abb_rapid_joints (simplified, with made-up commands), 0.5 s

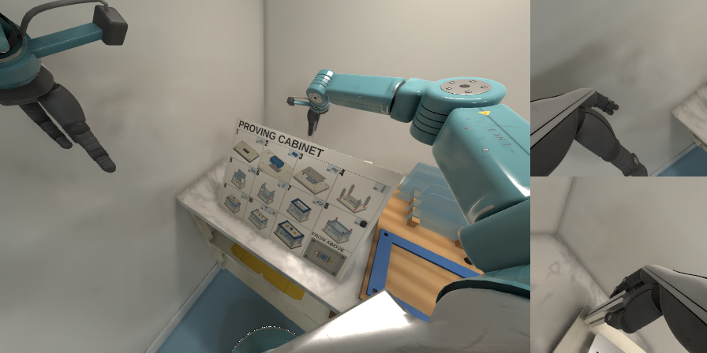R joints 105 45 -106 65 63 -67 73, 665 -430 134, 0 0 -100, 72 -69 0, 19, tips 15 29 124, 24 62 125, 6 63 125. L joints 150 27 -111 112 99 -93 109, 458 140 343, 0 0 -100, -82 -57 0, 96, tips 15 12 123, 21 -106 124, 4 -106 125. Torso joints 271. Base. Head -22 46. Camera 158 -30 507, 65 -26 -72, -37 -93 0
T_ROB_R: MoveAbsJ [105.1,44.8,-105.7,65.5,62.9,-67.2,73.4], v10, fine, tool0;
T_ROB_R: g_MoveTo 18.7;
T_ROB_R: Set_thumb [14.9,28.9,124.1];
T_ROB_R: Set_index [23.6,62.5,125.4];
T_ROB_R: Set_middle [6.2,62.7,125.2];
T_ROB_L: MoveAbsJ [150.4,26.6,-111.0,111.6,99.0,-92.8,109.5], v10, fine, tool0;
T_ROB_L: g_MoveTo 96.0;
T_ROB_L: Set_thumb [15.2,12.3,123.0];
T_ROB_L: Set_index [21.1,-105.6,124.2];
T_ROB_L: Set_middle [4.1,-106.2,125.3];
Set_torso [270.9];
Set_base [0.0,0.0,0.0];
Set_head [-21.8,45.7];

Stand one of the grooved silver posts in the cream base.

T_ROB_R: MoveAbsJ [104.0,44.6,-105.7,64.8,62.5,-66.2,73.6], v20, fine, tool0;
T_ROB_R: g_MoveTo 4.3;
T_ROB_R: Set_thumb [15.9,42.8,120.1];
T_ROB_R: Set_index [22.6,55.8,123.5];
T_ROB_R: Set_middle [5.8,54.9,122.2];
T_ROB_L: Set_thumb [15.1,12.0,123.1];
T_ROB_L: Set_index [21.0,-105.5,124.3];
Set_base [-0.2,-0.1,0.0];
